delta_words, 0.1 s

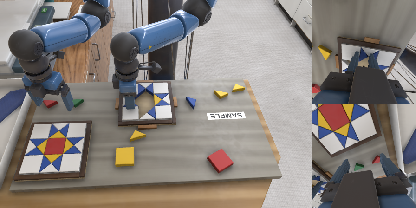R -311 592 481, 0 100 0, -98 0 18, 94. L -74 617 515, 1 100 1, -6 -1 100, 31. Base. Camera 669, 2 77 63, 100 -2 0

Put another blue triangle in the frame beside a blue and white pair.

R right 0 L up 2 tipaway 0 open 9 B500500500
